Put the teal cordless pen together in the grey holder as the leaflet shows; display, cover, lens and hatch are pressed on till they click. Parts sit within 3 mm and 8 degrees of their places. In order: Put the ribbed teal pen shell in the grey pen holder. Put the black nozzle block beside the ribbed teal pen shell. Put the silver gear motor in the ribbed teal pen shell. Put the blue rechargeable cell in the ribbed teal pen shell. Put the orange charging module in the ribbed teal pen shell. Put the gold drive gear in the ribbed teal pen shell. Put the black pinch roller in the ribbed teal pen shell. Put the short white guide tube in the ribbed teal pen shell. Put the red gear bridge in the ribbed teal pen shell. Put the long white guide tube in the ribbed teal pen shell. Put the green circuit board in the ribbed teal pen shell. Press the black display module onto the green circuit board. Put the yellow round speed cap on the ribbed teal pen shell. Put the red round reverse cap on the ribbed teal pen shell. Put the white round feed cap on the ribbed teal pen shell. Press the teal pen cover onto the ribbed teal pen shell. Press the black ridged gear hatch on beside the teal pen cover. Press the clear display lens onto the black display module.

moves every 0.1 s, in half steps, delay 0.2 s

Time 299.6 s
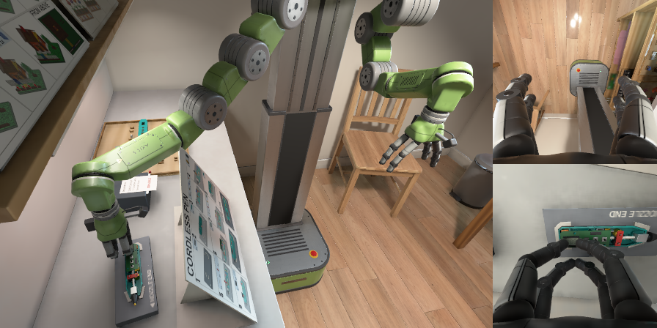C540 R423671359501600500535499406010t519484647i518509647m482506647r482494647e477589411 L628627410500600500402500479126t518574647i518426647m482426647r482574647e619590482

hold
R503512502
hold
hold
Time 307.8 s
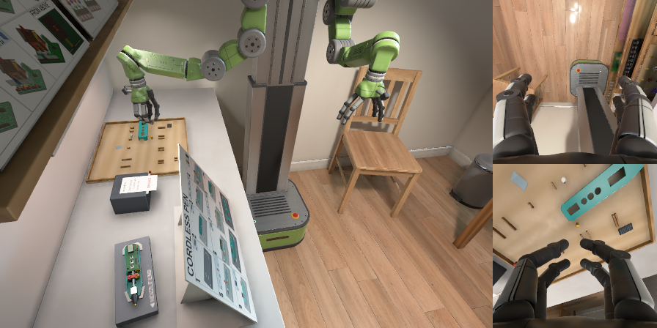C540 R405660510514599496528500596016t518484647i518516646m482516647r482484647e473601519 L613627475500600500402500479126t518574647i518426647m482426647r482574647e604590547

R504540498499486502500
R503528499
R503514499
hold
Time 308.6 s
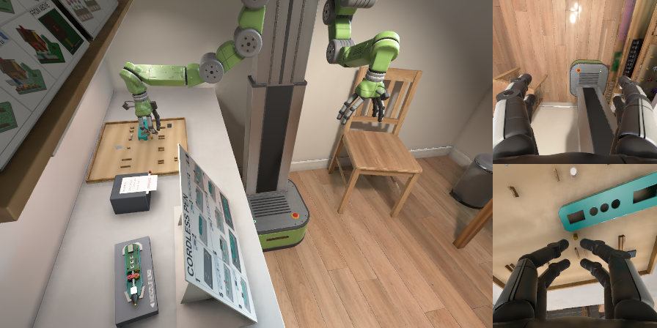C540 R405674512516599499505500600016t518484647i518516646m482516647r482484647e472603518 L613627475500600500402500479126t518574647i518426647m482426647r482574647e604590547

R506510502
R508520503
R508526503
R505524503
R506520502500498500500
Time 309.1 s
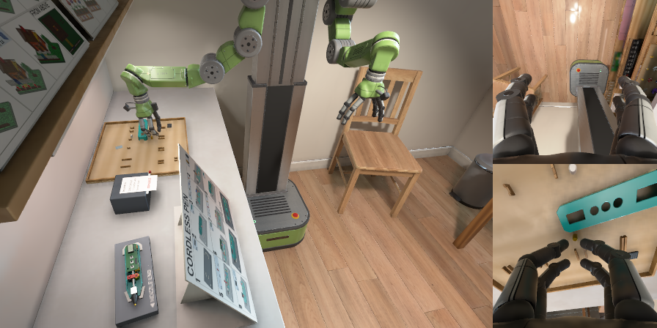C540 R406676512516599499505500600016t518484647i518516646m482516647r482484647e473604518 L613627475500600500402500479126t518574647i518426647m482426647r482574647e604590547

R504512501
R504506501
hold
hold
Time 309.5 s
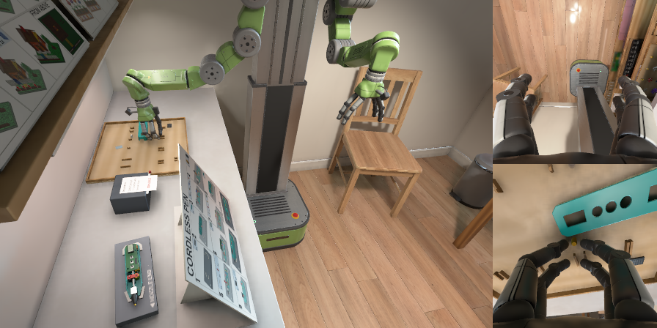C540 R407681512516599499504500600016t518484647i518516646m482516647r482484647e473605518 L613627475500600500402500479126t518574647i518426647m482426647r482574647e604590547

Rt500503500i500498500m500497500r500503500
Rt500505500i500495500m500495500r500505500
Rm500495500
Rt500505500i500495500m500495500r500505500
Rt500505500i500495500m500495500r500505500
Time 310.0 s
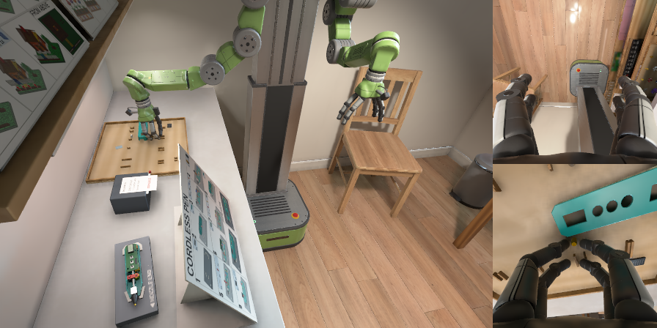C540 R407681512516599499504500600014t518485647i518515646m482515647r482485647e473605518 L613627475500600500402500479126t518574647i518426647m482426647r482574647e604590547

Rt501500500i500500499m500495500r500505500
Rm500495500r500505500
Rt500504498i500494498m500497498r500503498
Rt500507498i500493499m500496498r500504498
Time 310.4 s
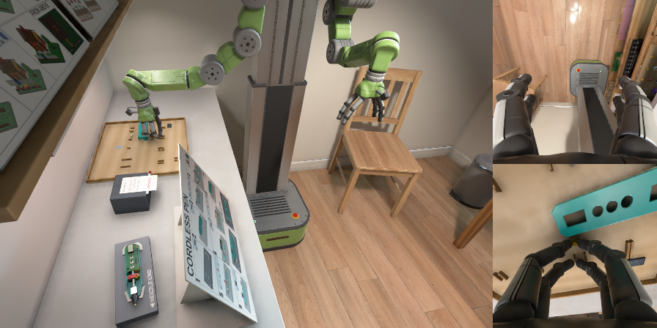C540 R407681512516599499504500600006t518489647i518512647m482508647r482492647e473605518 L613627475500600500402500479126t518574647i518426647m482426647r482574647e604590547

hold
hold
Rt500504498i500493497
hold
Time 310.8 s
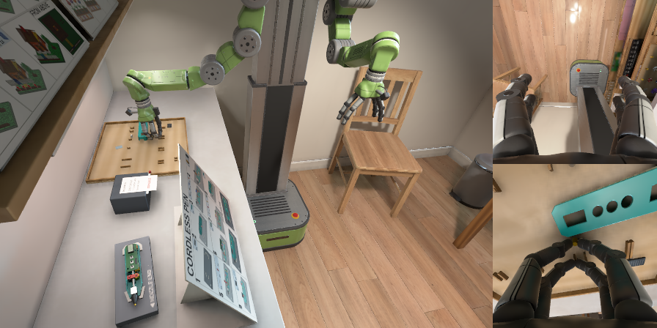C540 R407681512516599499504500600005t519490647i518512647m482507646r482493646e473605518 L613627475500600500402500479126t518574647i518426647m482426647r482574647e604590547

hold
hold
R502486501
R501470498500502500500
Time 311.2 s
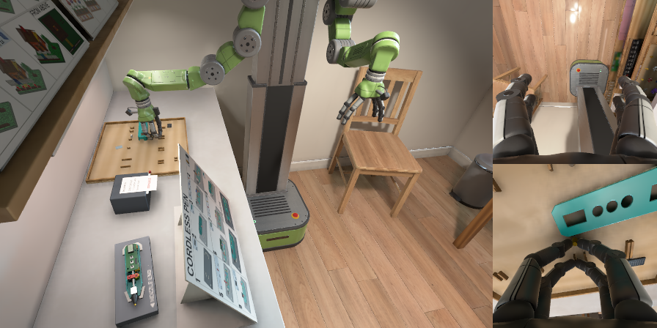C540 R407681512516599499504500600005t519490647i518511647m482507646r482493646e473605518 L613627475500600500402500479126t518574647i518426647m482426647r482574647e604590547

R502456494500506500500
R504446483500512500500
R507442461501518498500
R506440437501524498500
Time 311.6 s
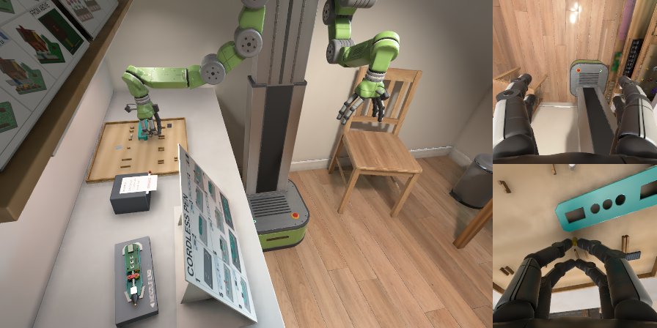C540 R407675511515599499506500600005t519490647i518511647m482507646r482493646e474604518 L613627475500600500402500479126t518574647i518426647m482426647r482574647e604590547

R508444416500530500500
R510450406500532500500
R514454401498532499500
R512456402498530499500
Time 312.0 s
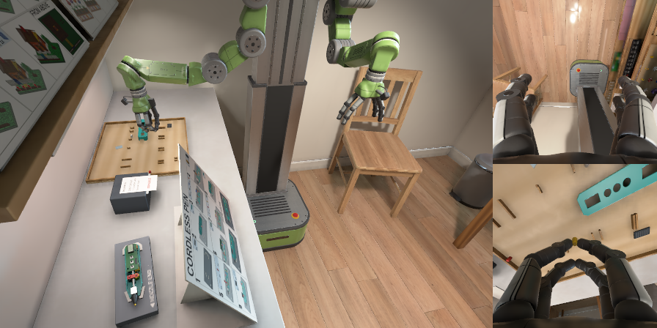C540 R408663499515599497523500597005t519490647i518511647m482507646r482493646e475602515 L613627475500600500402500479126t518574647i518426647m482426647r482574647e604590547

R512460407498530499500i501493497
R510464413498528499500i501493497
R511470423498524499500i501494497
R508478433498520499500i501494498
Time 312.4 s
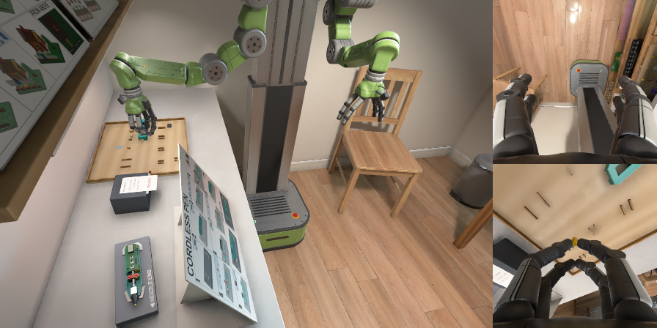C540 R410655480514599494542499591005t519490647i518511647m482507646r482493646e474600508 L613627475500600500402500479126t518574647i518426647m482426647r482574647e604590547

R508496452498514499500i502494498
R505512472499508502500i502494498
R503512488i502493497
Ri502493497
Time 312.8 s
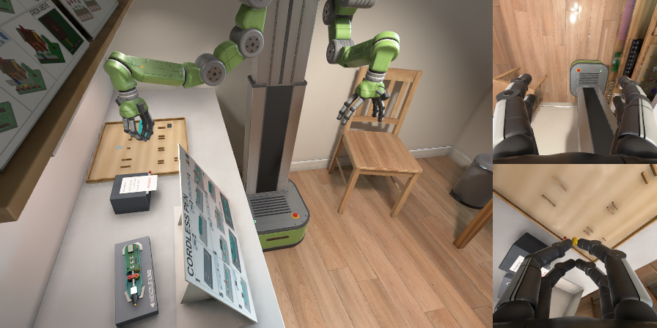C540 R412650464513599492557499582005t519490647i518511647m482507646r482493646e472599503 L613627475500600500402500479126t518574647i518426647m482426647r482574647e604590547

R502498501498500499500i502493497
Ri502493498
Ri502494498
Ri502494498
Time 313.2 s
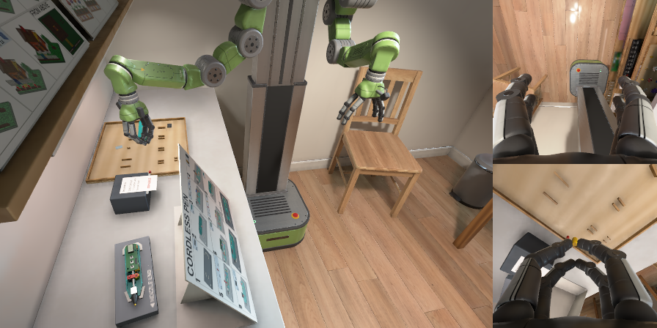C540 R412652461513599491559500581005t519490647i518511647m482507646r482493646e472600502 L613627475500600500402500479126t518574647i518426647m482426647r482574647e604590547

Ri502493497 B505500500
Ri502493497 B515500500
Ri502493497 B526500500
R504502493i502494498 B536500500
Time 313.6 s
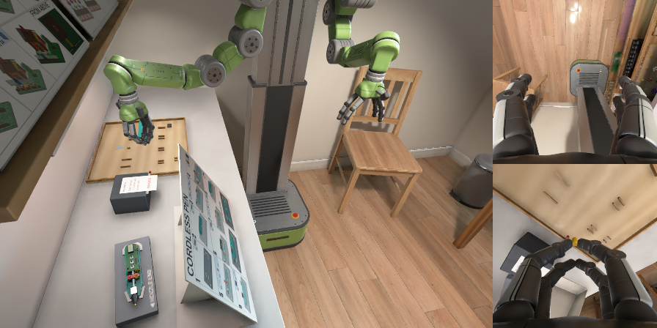C540 R412652461513599491559500581005t519490647i518511647m482507646r482493646e472600502 L613627475500600500402500479126t518574647i518426647m482426647r482574647e605590547

Ri502494498 B544499501
Ri502494498 B551499501
Ri503493497 B555500501
Ri503493497 B557500500
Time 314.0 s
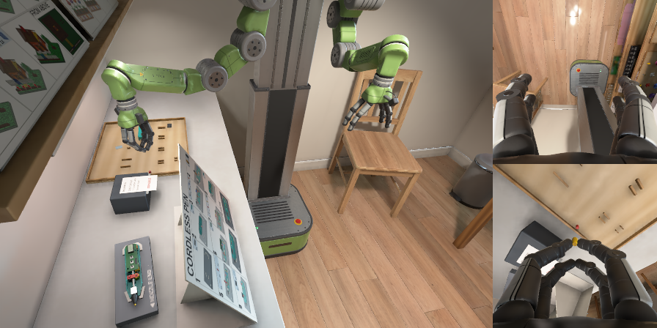C540 R415652451513599491559500581005t519490647i518511647m482507646r482493646e475600488 L615627464500600500402500479126t518574647i518426647m482426647r482574647e607590532

Ri503493497 B556499500
Ri503494498 B554499501
Ri503494498 B550500501
Ri503494498 B544500500
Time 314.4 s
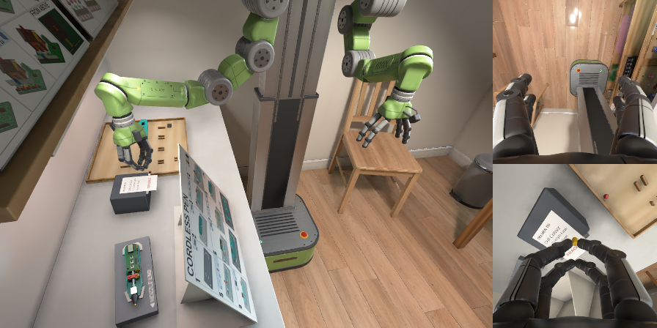C540 R420653426513599491558500581005t519490647i518511647m482507646r482493646e480600465 L620627440500600500402500479126t518574647i518426647m482426647r482574647e612590510

Ri503493497 B535500500
Ri503493497 B526500501
Ri503493497 B515500501
Ri503494498
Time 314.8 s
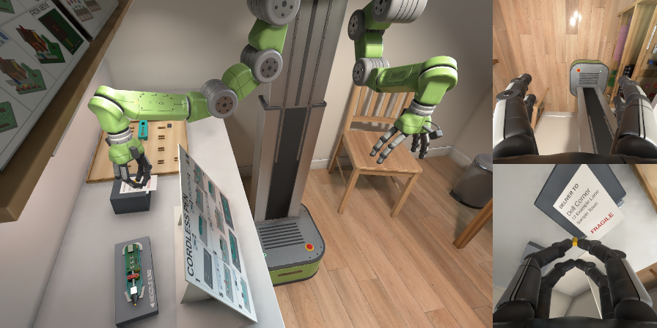C540 R424653404513599492558499581005t519490647i518511647m482507646r482493646e484600446 L625628418500600500402500479126t518574647i518426647m482426647r482574647e616590491

R500496507i503494498
Ri503494498
Ri503493497
Ri503493497
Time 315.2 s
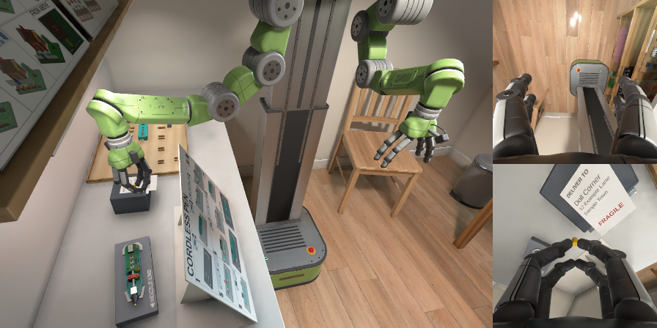C540 R425653401513599491558500581005t519490647i518511647m482507646r482493646e485600442 L626627416500600500402500479126t518574647i518426647m482426647r482574647e617590488

Ri503493497
Ri503494498
Ri503494498
Ri503494498
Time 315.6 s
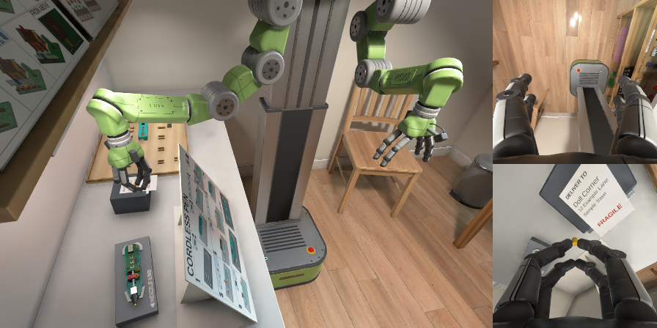C540 R425653401513599491558500581005t519490647i518511647m482507646r482493646e485600442 L626627416500600500402500479126t518574647i518426647m482426647r482574647e617590488

Ri503493498
R502498501i503493497
R505502482500506500500i503493497
R508506457499516502500i503493497
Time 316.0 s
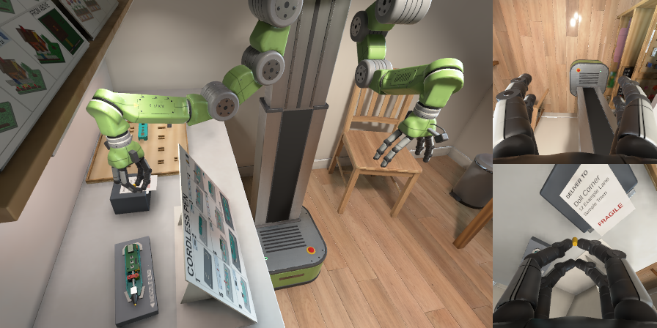C540 R425652401513599491558500581005t519490647i518511647m482507646r482493646e485600442 L626627416500600500402500479126t518574647i518426647m482426647r482574647e617590488

R510508432499524502500i503494498
R513512417499528502500i503494498
R514514405500532500500i503494498
R512516400499536502500i503493497
